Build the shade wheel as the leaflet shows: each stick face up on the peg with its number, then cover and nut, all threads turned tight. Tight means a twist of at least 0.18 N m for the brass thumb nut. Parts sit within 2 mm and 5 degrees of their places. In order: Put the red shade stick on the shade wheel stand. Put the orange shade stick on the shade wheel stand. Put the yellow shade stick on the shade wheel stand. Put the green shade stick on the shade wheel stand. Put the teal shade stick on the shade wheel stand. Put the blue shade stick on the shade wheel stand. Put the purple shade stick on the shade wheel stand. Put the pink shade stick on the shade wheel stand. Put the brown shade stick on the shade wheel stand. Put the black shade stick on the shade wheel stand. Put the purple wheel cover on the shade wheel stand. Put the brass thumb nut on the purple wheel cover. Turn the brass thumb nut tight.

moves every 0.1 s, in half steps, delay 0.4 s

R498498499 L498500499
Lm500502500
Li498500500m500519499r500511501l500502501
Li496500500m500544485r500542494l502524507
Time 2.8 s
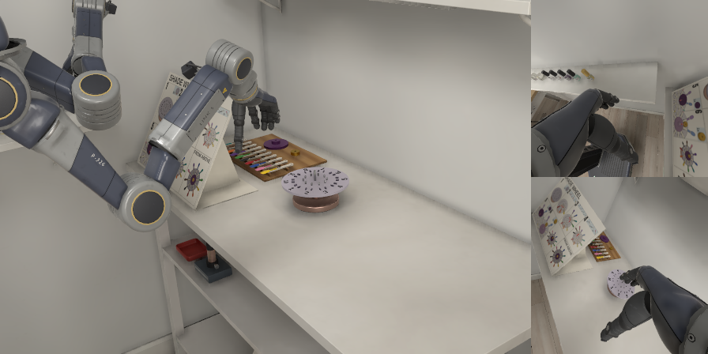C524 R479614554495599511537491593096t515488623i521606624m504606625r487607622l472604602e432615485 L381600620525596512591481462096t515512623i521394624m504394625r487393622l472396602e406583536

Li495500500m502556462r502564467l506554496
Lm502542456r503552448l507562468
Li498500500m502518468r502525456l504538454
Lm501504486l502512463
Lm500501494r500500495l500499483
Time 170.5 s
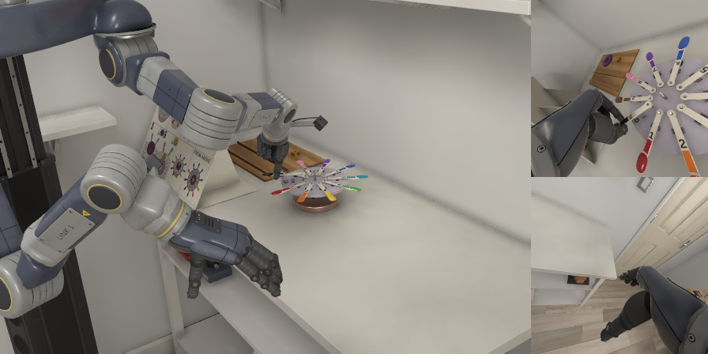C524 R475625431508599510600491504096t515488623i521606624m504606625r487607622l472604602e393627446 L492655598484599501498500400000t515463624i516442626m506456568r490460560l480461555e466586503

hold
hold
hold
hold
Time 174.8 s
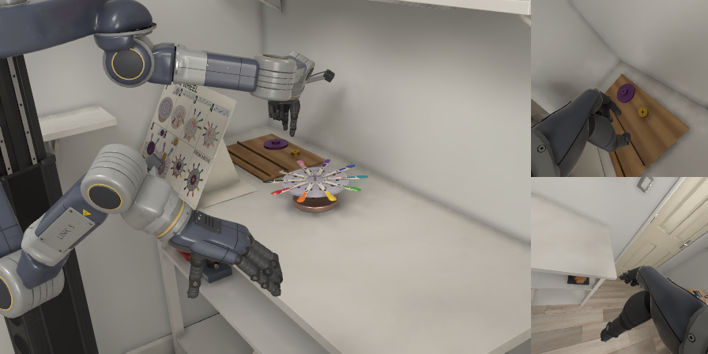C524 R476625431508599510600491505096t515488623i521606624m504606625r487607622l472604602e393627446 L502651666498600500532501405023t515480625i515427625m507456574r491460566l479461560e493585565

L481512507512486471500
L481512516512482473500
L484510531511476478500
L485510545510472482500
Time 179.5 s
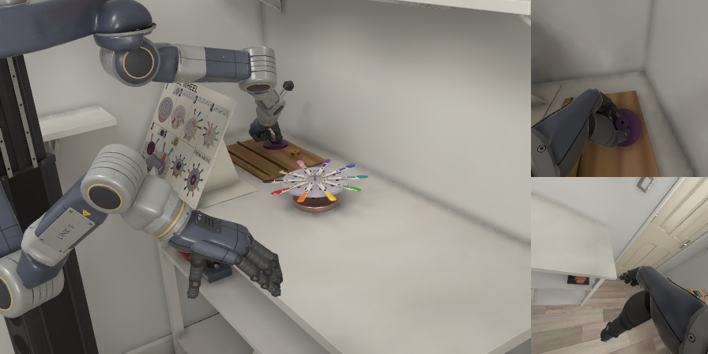C524 R476625431508599510600491504096t515488623i521606624m504606625r487607622l472604602e393627446 L492670698536587535570500429012t515472625i515433626m507456574r491460566l479461560e484587594

Lt500497499m500500497
Lr499499498l500499499
hold
L498488499
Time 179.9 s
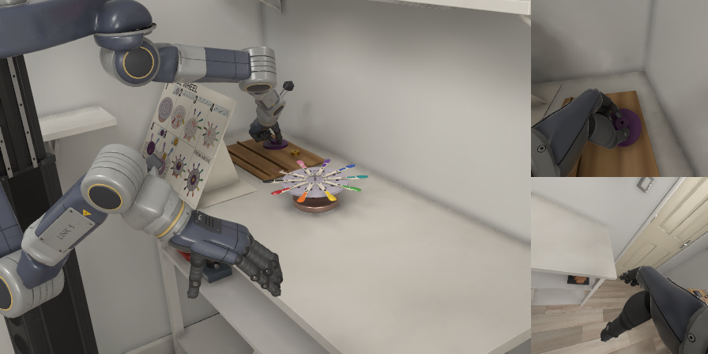C524 R476625431508599510600491504096t515488623i521606624m504606625r487607622l472604602e393627446 L492670698536587535570500429011t515471624i516433625m507456571r491460563l479461557e484587594

L498468496
L503454481
L509452455502500501500
L516460429
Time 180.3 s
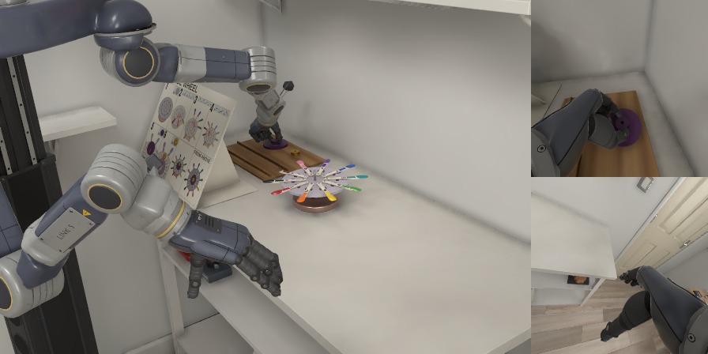C524 R476625431508599510600491504096t515488623i521606624m504606625r487607622l472604602e393627446 L492670698536587535570500429011t515471624i516433625m507456568r490459561l479460555e484587594

L521468413500500500500t502497499i500503499
L522476406
L521482405t502495499i500505499m500500499r500499499l500500499
L521484405t500494499i500506499m500500498r500499498l500499498
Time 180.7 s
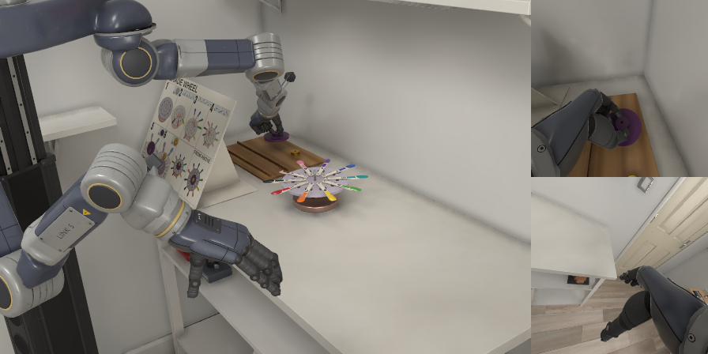C524 R476625431508599510600491504096t515488623i521606624m504606625r487607622l472604602e393627446 L494660689535586536570500429011t515471624i516433625m507456568r490459561l479460555e490577584

L521486405t500493499m500500497
L521484405i501507498r500499498l500499498
L521480405t501493498m500499497r500499498l500499498
L521476405t501492498i501508498r500499498
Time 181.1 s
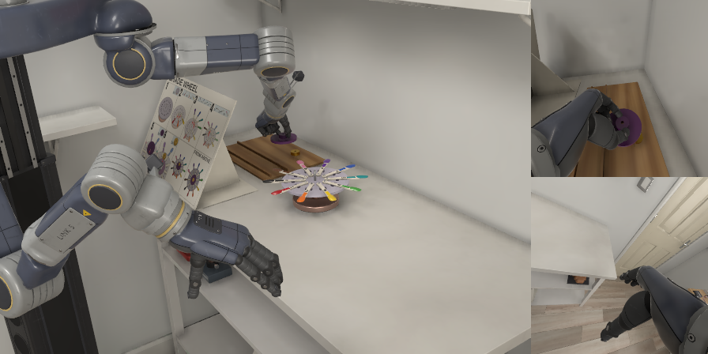C524 R476625431508599510600491504096t515488623i521606624m504606625r487607622l472604602e393627446 L499656670536586536570500429011t516471624i515433625m507456568r490459560l479460555e494572569

L519472406r500499498
L521472408
L522474406
L522478406
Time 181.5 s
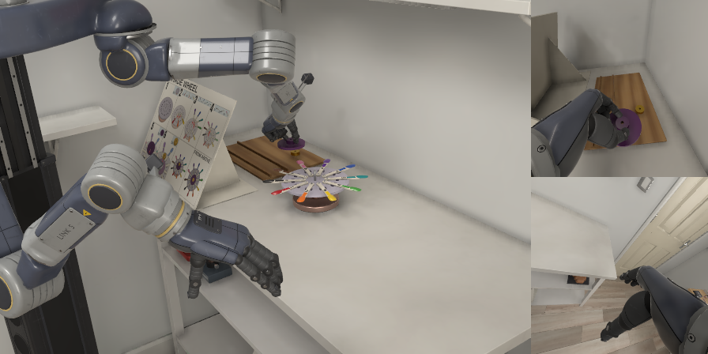C524 R476625431508599510600491504096t515488623i521606624m504606625r487607622l472604602e393627446 L504651646536586536570500429011t516470624i515434625m507455564r490458557l478458552e493569542

L521480405
L521482405
L522486403
L518492411
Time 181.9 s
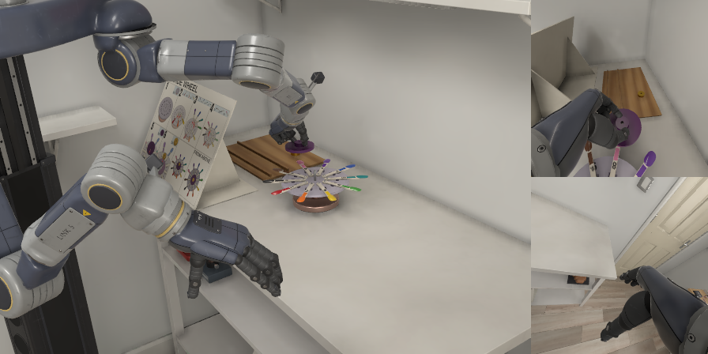C524 R476625431508599510600491504096t515488623i521606624m504606625r487607622l472604602e393627446 L510646625536586536570500429011t516470624i515434625m507455563r490457556l478458552e485567522

L514496425
L509504450t500494499i501506499
L504516474t500495499
L501518490t500497500i501503500m500501501r500501501l501501501
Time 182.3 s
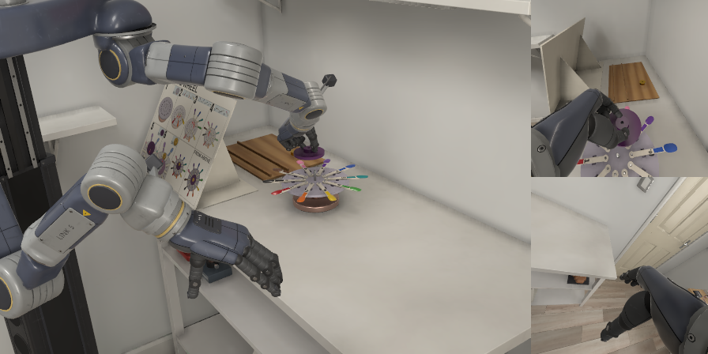C524 R476625431508599510600491504096t515488623i521606624m504606625r487607622l472604602e393627446 L514643606536586536570500429011t516470624i515434625m507455563r490457556l478458552e477567511

Lm500501503r500501502l501501502
Lr500501503
Lt500495499i500505499m500500503l500501502
hold
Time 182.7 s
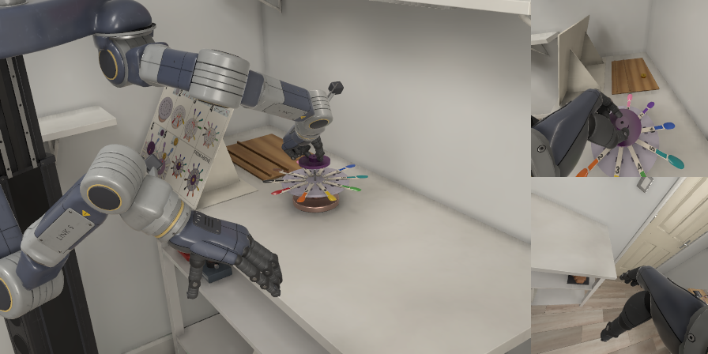C524 R476625431508599510600491504096t515488623i521606624m504606625r487607622l472604602e393627446 L516645596535586536570500429011t515471624i515433625m507455564r490457557l478458552e471569505

hold
L499508502
L499516502
L499512502
hold
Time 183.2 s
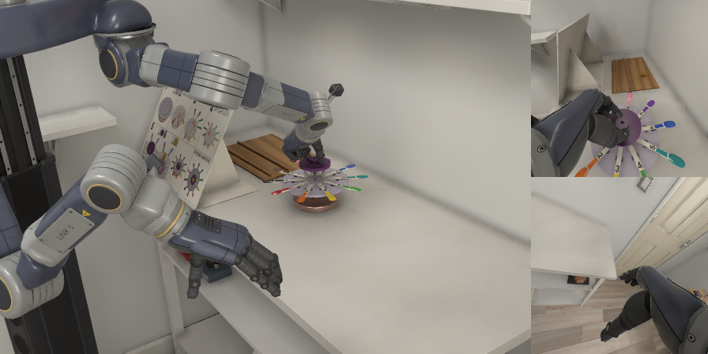C524 R476625431508599510600491504096t515488623i521606624m504606625r487607622l472604602e393627446 L516646596535586536570500429011t515471625i515433625m507456567r490458559l478460554e471569505

hold
hold
hold
hold
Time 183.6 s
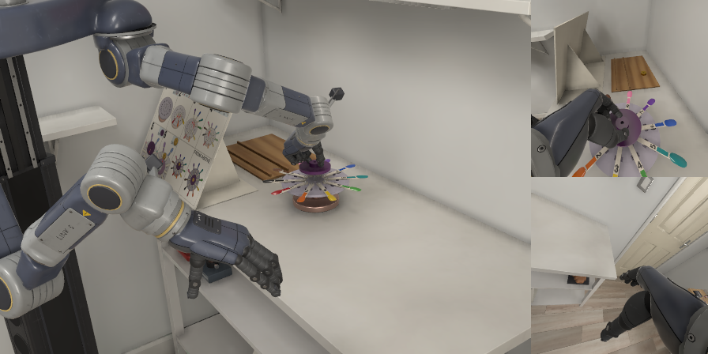C524 R476625431508599510600491504096t515488623i521606624m504606625r487607622l472604602e393627446 L516648596535586536570500429011t515471625i515433625m507456567r490458560l478460554e471571505

L496500502
hold
L496502502
L497504500
L497506500
L497510500
L497510500
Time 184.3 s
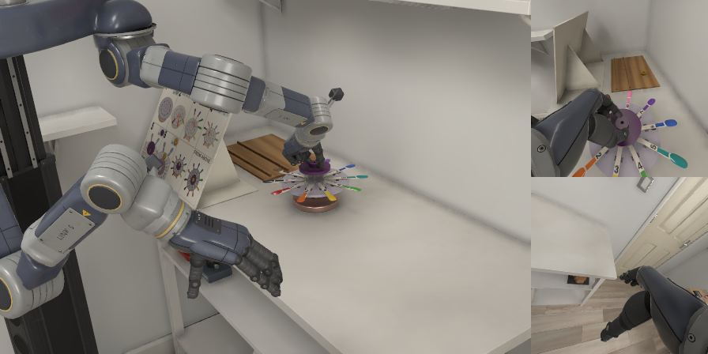C524 R476625431508599510600491504096t515488623i521606624m504606625r487607622l472604602e393627446 L516648596536586536570500429011t515471625i515433625m507456567r490458560l478460554e471571505

L497510500
L497510500
L497510500
L497508500
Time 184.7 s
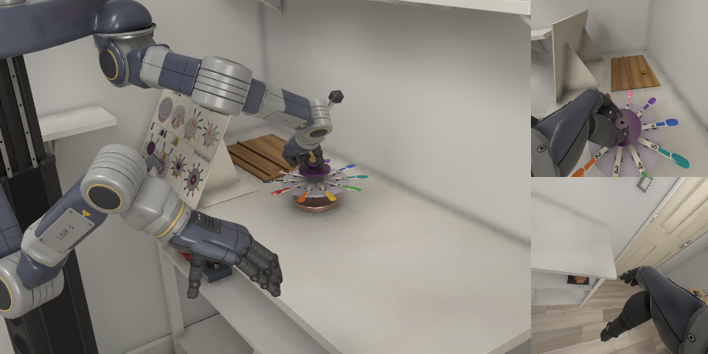C524 R476625431508599510600491504096t515488623i521606624m504606625r487607622l472604602e393627446 L516650596535586536570500429011t515471625i515433625m507456567r490458560l478460554e471572505

L497508500
L497508500
L497508500
L499510502t501495499i501506499r500500501
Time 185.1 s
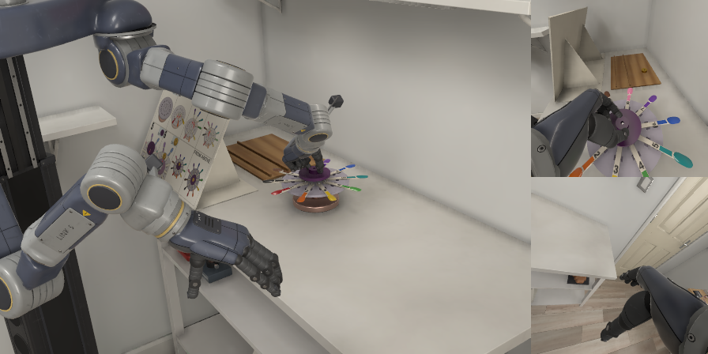C524 R476625431508599510600491504096t515488623i521606624m504606625r487607622l472604602e393627446 L516653596536586536570500429011t515471625i515433625m507456567r490458560l478460554e471574506

Li501505499
Lt501496499
hold
hold
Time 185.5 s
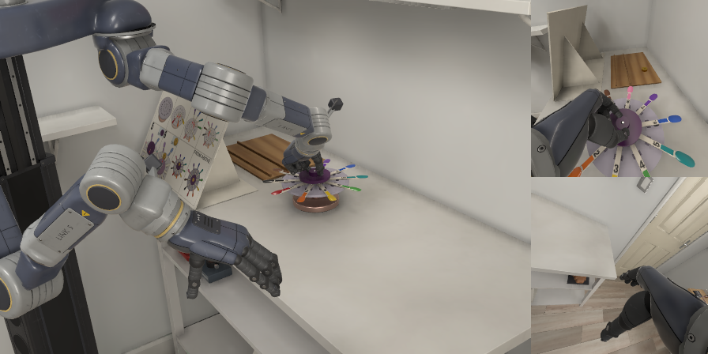C524 R475625431508599510600491504096t515488623i521606624m504606625r487607622l472604602e393627446 L516655596536586536570500429011t515471625i515433625m507456567r490458560l478460554e472575506

hold
Lt500496499i500504499
L498496499t500498500i500502500
Lt500501500i500499500
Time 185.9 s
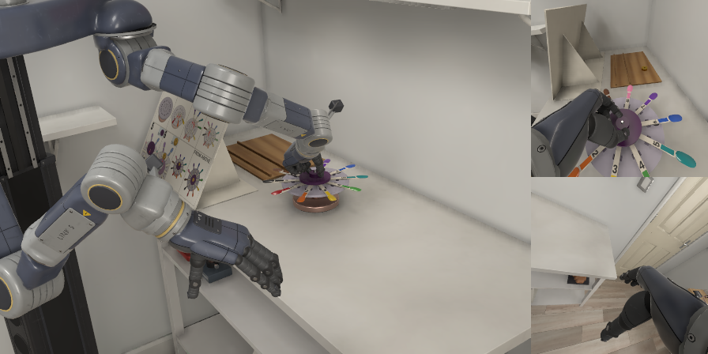C524 R476625431508599510600491504096t515488623i521606624m504606625r487607622l472604602e393627446 L516655596536586536570500429011t516471625i515433625m507456567r490458560l478460554e472575506

L497496500t500502500i500498500
L499496502t500503500i500497500
L499494502t500504500i500496500
L497486500t500507500i500495500m500500502r500500502l500500502
L497478503i500497500m500501505
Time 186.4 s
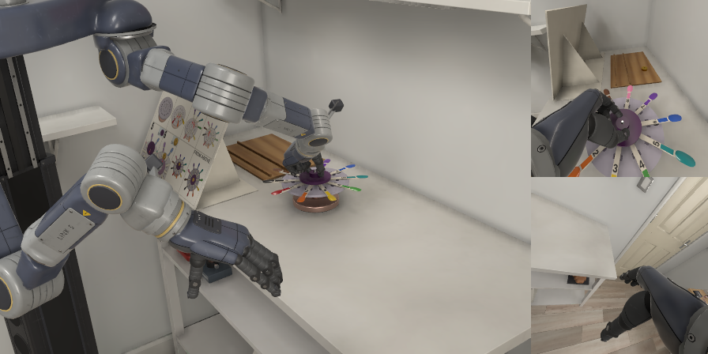C524 R476625431508599510600491504096t515488623i521606624m504606625r487607622l472604602e393627446 L516655596536586536570500429013t516472625i515432626m507456567r490458560l478460554e472575506

L501478514497498503500l500500503
L505482528492498506500m499500504r500500502
L513492553486498514500
L516502577482500518500m500500502r500500502l501500501
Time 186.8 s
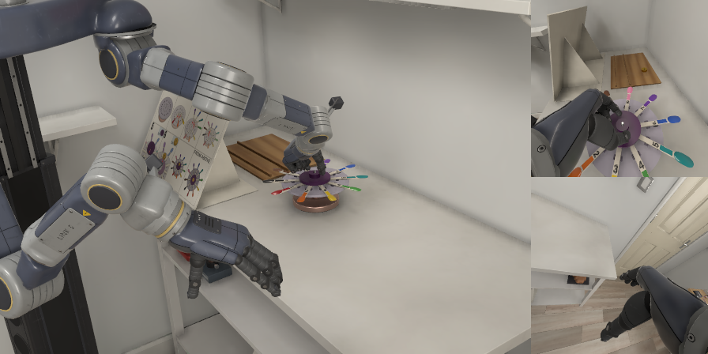C524 R476625431508599510600491504096t515488623i521606624m504606625r487607622l472604602e393627446 L516652596536586535570500429022t515478625i515427626m507456569r490459562l478460556e471573506

L516504592479504522500m500500501l501500501
L514500598477508520500
L504494600479512522500r500501501l500501501
L491494597482518521500
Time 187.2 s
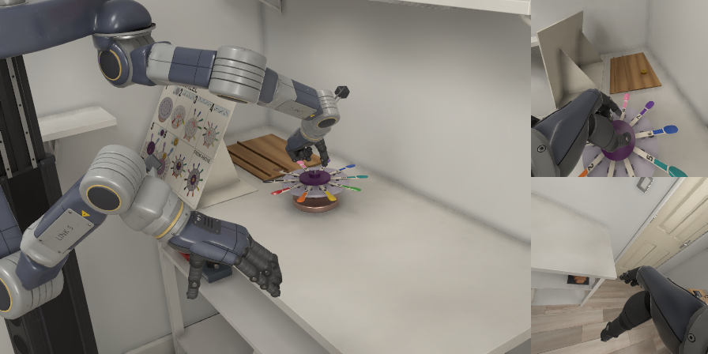C524 R475625431508599510600491504096t515488623i521606624m504606625r487607622l472604602e393627446 L518650605528592529571501430023t515480625i515427626m506457573r490459564l478460558e478569513

L475498591486522517500r500501501
L460502587490526512500
L454510585494530508500
L454516582497534503500
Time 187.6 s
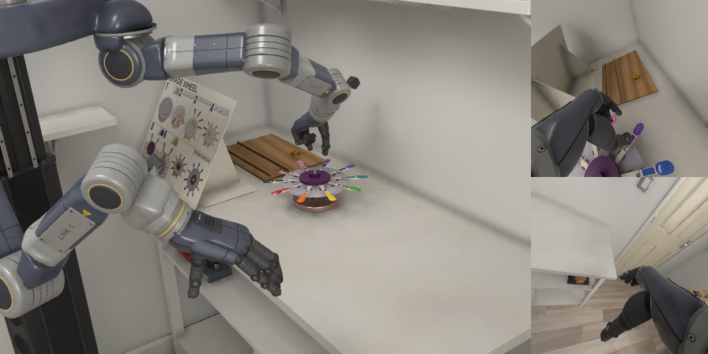C524 R476625431508599510600491504096t515488623i521606624m504606625r487607622l472604602e393627446 L520651626512599512566501425023t515480625i515427626m506457574r490459565l479461559e491565538

L463518584500534503500
L476518590500534503500
L486520593499534504500
L492524590499530504500
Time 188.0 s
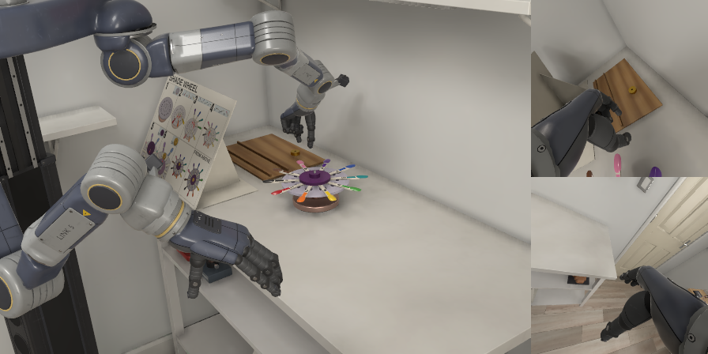C524 R476625431508599510600491504096t515488623i521606624m504606625r487607622l472604602e393627446 L510653648505600502545499411023t515480625i515427626m506457574r490460566l478461559e495562560

L496530573500524503500
L497532550500518503500
L498530524502510501500
L499524507
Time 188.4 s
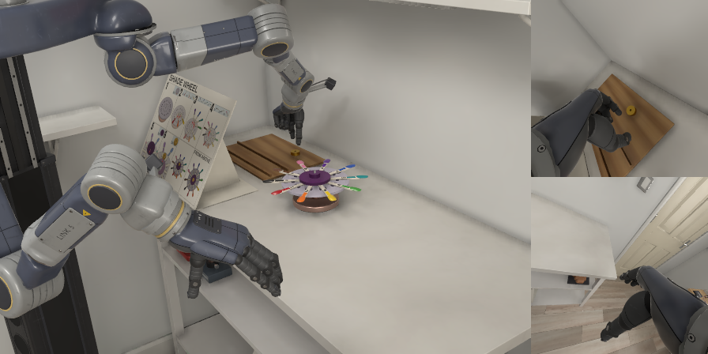C524 R476625431508599510600491504096t515488623i521606624m504606625r487607622l472604602e393627446 L507657666502600500524500403023t515480625i515427626m506457574r490460566l478461559e493562575

L498514499
L498504499500500500500
hold
hold
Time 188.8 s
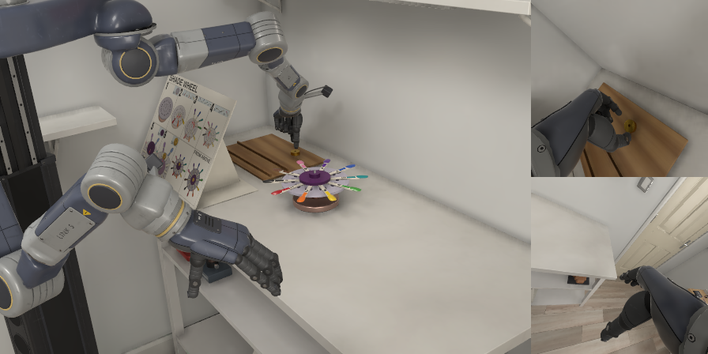C524 R476625431508599510600491504096t515488623i521606624m504606625r487607622l472604602e393627446 L507665675500600500513500401023t515480625i515427626m506457574r490460566l478461559e490568587

hold
hold
hold
L496512499
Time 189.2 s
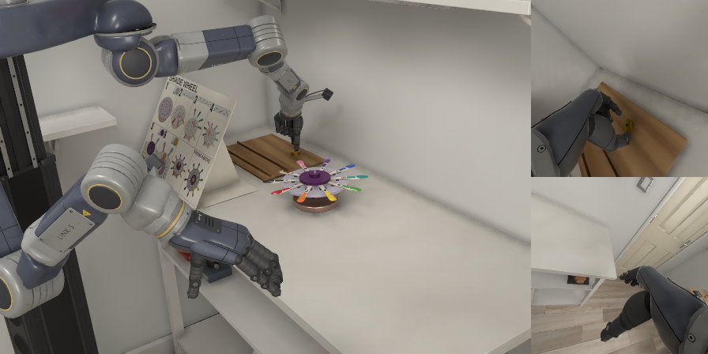C524 R476625431508599510600491504096t515488623i521606624m504606625r487607622l472604602e393627446 L507666675500600500513500401023t515480625i515427626m506457574r490460566l478461559e490570588

L494526500
L496526502
L497516500
L497506500
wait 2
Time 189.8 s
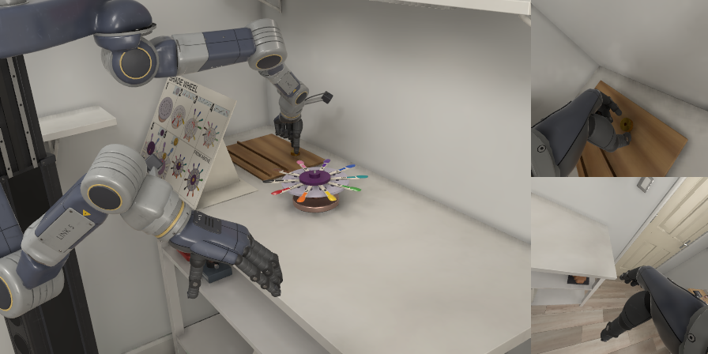C524 R476625431508599510600491504096t515488623i521606624m504606625r487607622l472604602e393627446 L506670675500600500513500401023t515480625i515427626m506457574r490460566l478461559e489574589

Lt500495500i500505500
Lt500494500i500506500
Li500506500
Lt500495500i500506500
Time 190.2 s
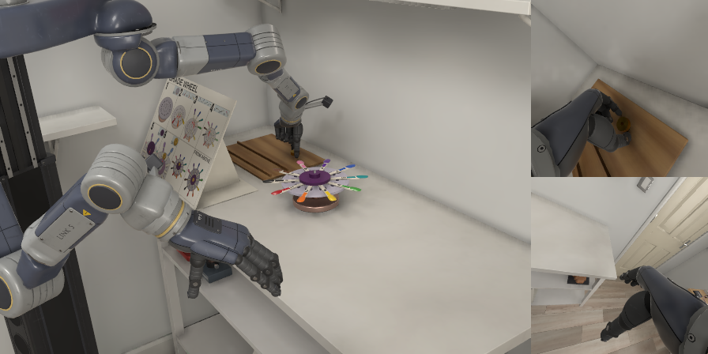C524 R476625431508599510600491504096t515488623i521606624m504606625r487607622l472604602e393627446 L506672675500600500513500401023t515480625i515427626m506457574r490460566l478461559e489575589

Lt500495500i500506500
Lt499500500i500506500
Lt500496499i500505499
Lt500491497i501509497m500500497r500500498l501499498
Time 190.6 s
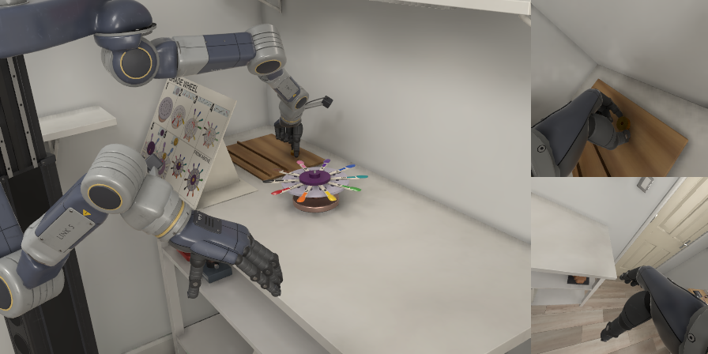C524 R476625431508599510600491504096t515488623i521606624m504606625r487607622l472604602e393627446 L507672675500600500513500401015t516475625i515432626m506457574r490460566l478461559e489575589

Lt501489497r500500497
Lt501488497i501510497m500500497l501499497
L498498499m500500497r500500497
Lm500500497r500500497l500500498
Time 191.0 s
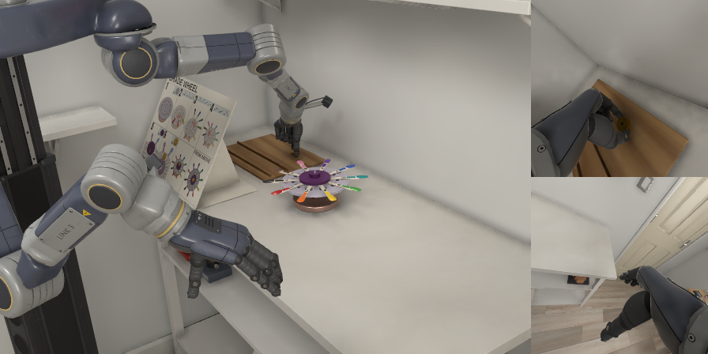C524 R476625431508599510600491504096t515488623i521606624m504606625r487607622l472604602e393627446 L507672675500600500513500401013t515474625i515435626m506457573r490460565l479461559e489575589

Lm500500497l500500498
L496494499m500500497r500500497l500500498
L497478497
L497462492500498500500m500500497r500499497l500499498
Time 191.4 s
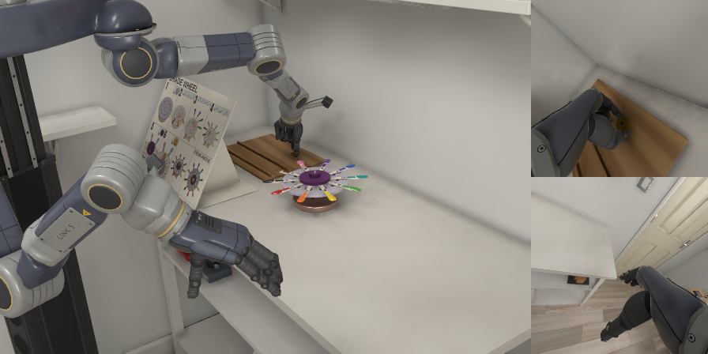C524 R476625431508599510600491504096t515488623i521606624m504606625r487607622l472604602e393627446 L507672675500600500513500401012t515473624i515435626m506456570r490460562l479460556e489575589

L490454468500488500500
L485456440500476500500m500500497l500499498
L484468423500470500500m500499498r499499498
L482478413500466500500
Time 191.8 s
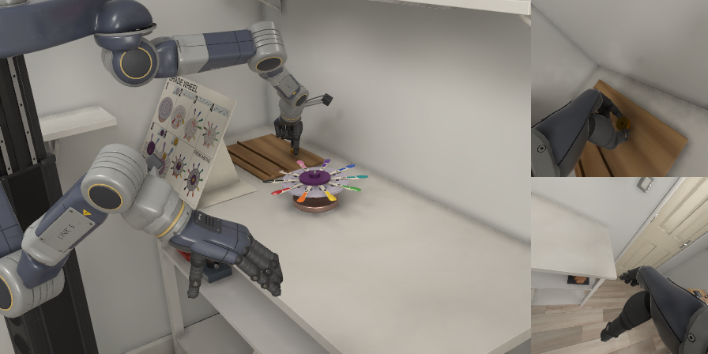C524 R476625431508599510600491504096t515488623i521606624m504606625r487607622l472604602e393627446 L507669675500600500513500401012t515473624i515435626m506456566r490460559l479460554e489573588

L484484410500464500500
L489486414500464500500e505492426
L496484415499464502500
L503478416499464502500
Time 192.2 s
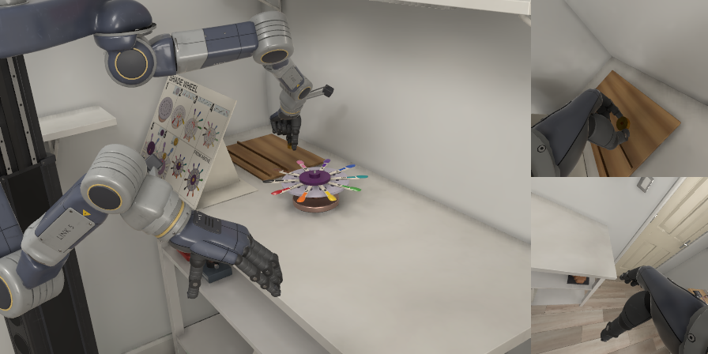C524 R476625431508599510600491504096t515488623i521606624m504606625r487607622l472604602e393627446 L504661661500600500531500405012t515473624i515435626m506456563r490458557l478459552e493566576

L515472421500464500500
L524470426500464500500
L526472433499464502500
L525476440497464500500
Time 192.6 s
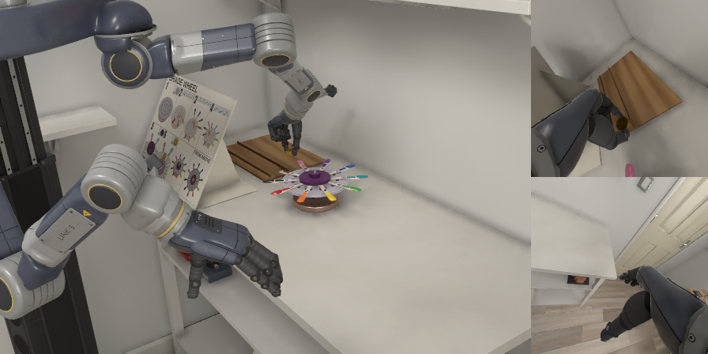C524 R476625431508599509600491505096t515488623i521606624m504606625r487607622l472604602e393628445 L503657642500600500556500417012t515473624i515435626m506455563r490458556l478459551e495564559

L520482443497464500500
L513488445500466500500
L509492447500466500500
L506490447498464499500
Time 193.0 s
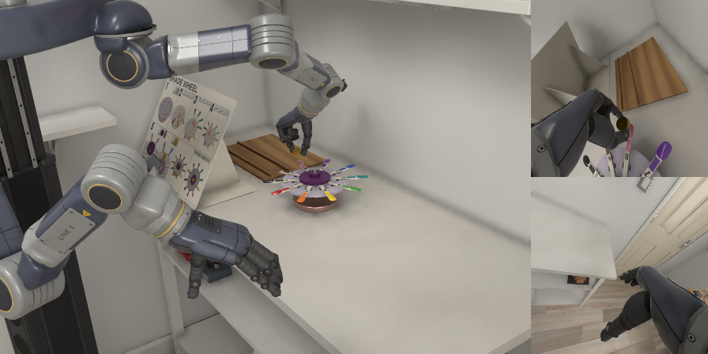C524 R476625431508599510600491504096t515488623i521606624m504606625r487607622l472604602e393628445 L508652626500600501577501436012t515473624i515435626m506455563r490458556l478459551e494563549

L507490448497464500500
L509488450499466502500
L510486451500466500500
L513484454498466499500
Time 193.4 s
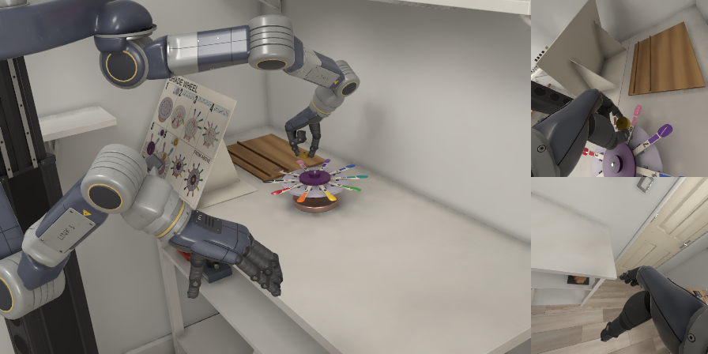C524 R476625431508599510600491504096t515488623i521606624m504606625r487607622l472604602e393628446 L511649612500600501593500462012t515473624i515435626m506455563r490458556l478459551e493563546

L512488461498470499500
L510494469500476500500
L506506481500486500500
L501516490498492499500
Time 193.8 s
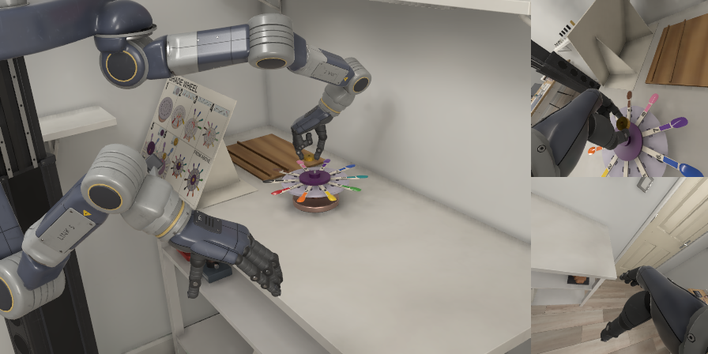C524 R476625431508599510600491504096t515488623i521606624m504606625r487607622l472604602e393628446 L514647603500600501599500485012t515473624i515435626m506455563r490458556l478459551e493562546

L498512496
L497502500
hold
hold
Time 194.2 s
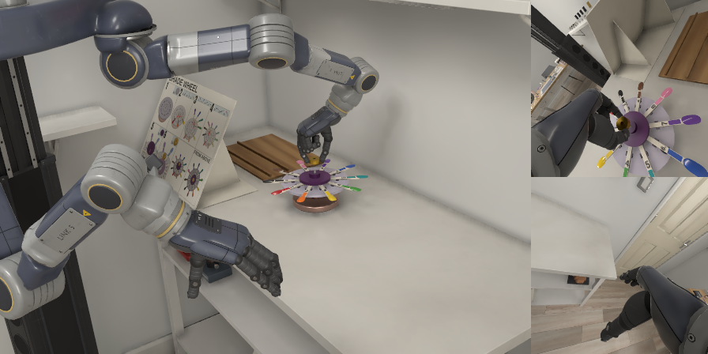C524 R476625431508599510600491504096t515488623i521606624m504606625r487607622l472604602e393628446 L516647597500600501600500500012t515473624i515435626m506455563r490458556l478459551e494563547

hold
L497504500499500502500
L496510502
L496508502
hold
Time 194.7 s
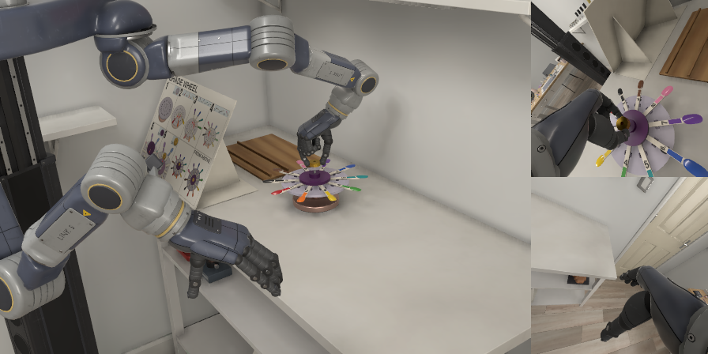C524 R476625431508599510600491504096t515488623i521606624m504606625r487607622l472604602e393628446 L516648597500600500600500501012t515473624i515435626m506455563r490458556l478459551e494563548

hold
hold
hold
L497500497
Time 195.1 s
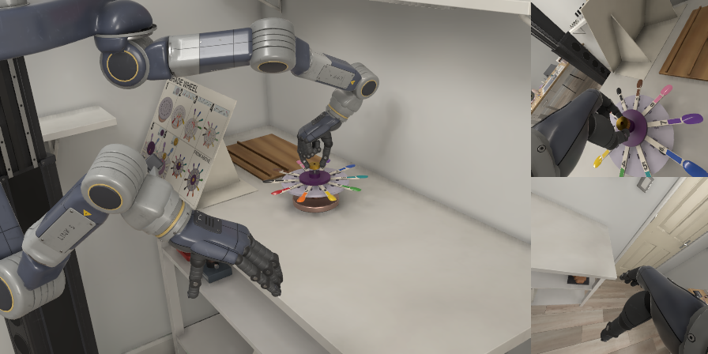C524 R476625431508599510600491504096t515488623i521606624m504606625r487607622l472604602e393628446 L516650597499600499600501501012t515473624i515435626m506455563r490458556l478459551e494565549

hold
L496502499
L497504500500500497500
L497504500
L497502500
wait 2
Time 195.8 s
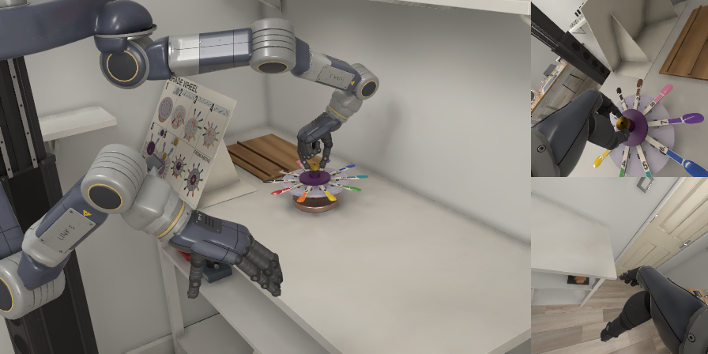C524 R476625431508599510600491504096t515488623i521606624m504606625r487607622l472604602e393628446 L516651597499600499600501501012t515473624i515435626m506455563r490458556l478459551e494565549

hold
L498498499500542500500e493492465
L498498499500584500500
L497498497501598498500
L497498497501598498500
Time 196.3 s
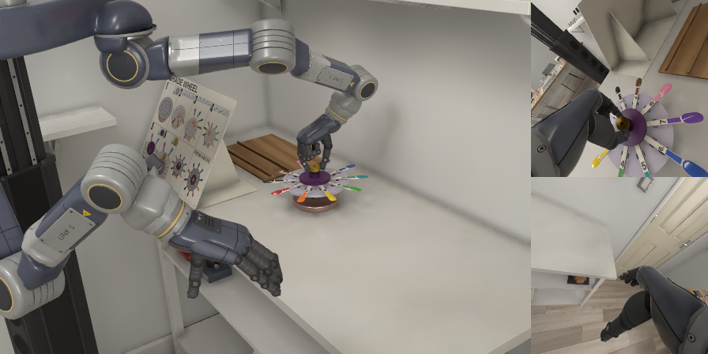C524 R476625431508599510600491504096t515488623i521606624m504606625r487607622l472604602e393628446 L516651597500600499600500501012t515473624i515435626m506455563r490458556l478459551e494565549

L498498499502598501500e466478423
L498498499502592501500t499490498i502511497r500499500l500499499
L497498497501556498500
L497498497501520498500
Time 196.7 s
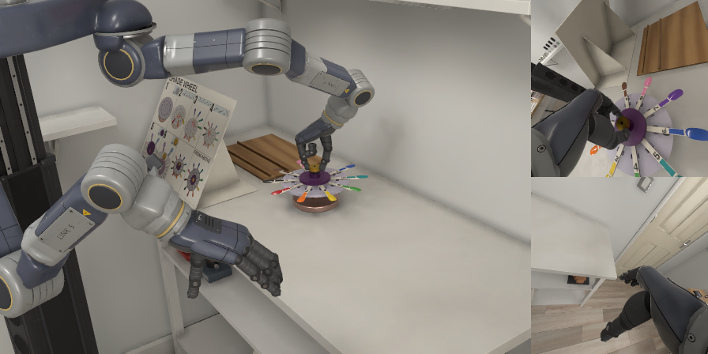C524 R476625431508599510600491504096t515488623i521606624m504606625r487607622l472604602e393627446 L516652597500600499588499453012t516472624i515435626m506455563r490458556l478459551e491563536

hold
hold
Lt500492498i501508498m500500501
Lt500501500i500499500m500500502r500500502l500500501
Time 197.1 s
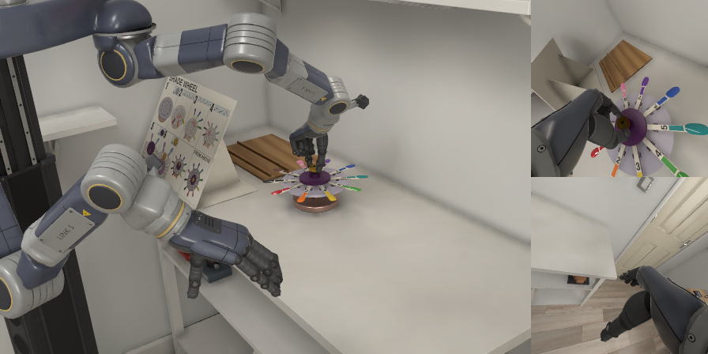C524 R476625431508599510600491505096t515488623i521606624m504606625r487607622l472604602e393627446 L516651597500600500545500411012t516472624i515434626m506455563r490458556l478458551e484558523

Lt500505500i500495500m500500503r500501502l500501502
L497500500t501505500r500501503
Li499498500m500500502l501501502
Lt502501500m500500502r500500502
Ll501500502
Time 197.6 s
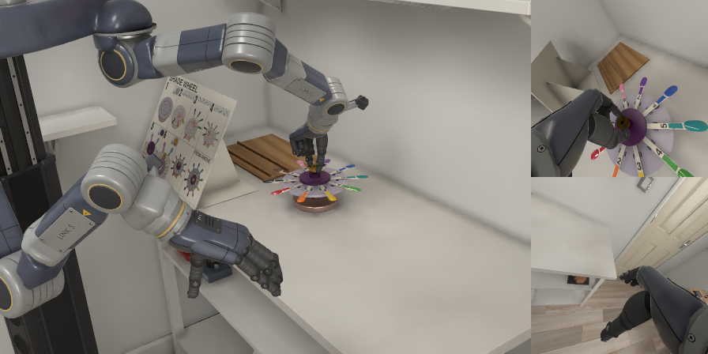C524 R476625431508599510600491504096t515488623i521606624m504606625r487607622l472604602e393627446 L516651597500600500543500410012t516472624i515433626m506455564r490457556l478458551e484558522

Lt501497500i500503500m500500502r500500502
Lt500492499i501508499
Lt500488498i502513498
Lt497488498i502513498m500500501
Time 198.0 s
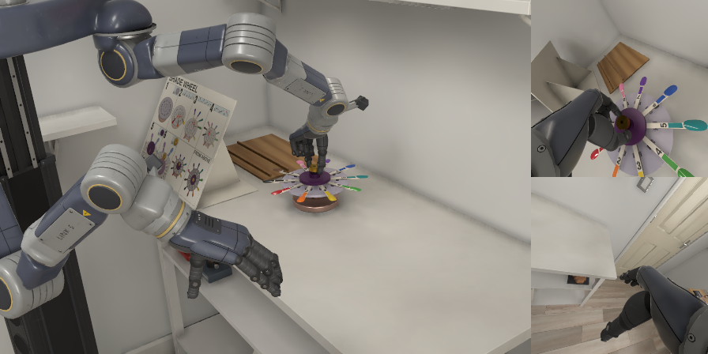C524 R476625431508599510600491504096t515488623i521606624m504606625r487607622l472604602e393627446 L516652597500600500543500410019t518477624i514429626m506456567r490458560l478459554e484558522

hold
Lt496490498i502511497
Lt496490498i504511497m500500501l500500501
Lt495489498i506512497r500500501
Lt494487498i506512497
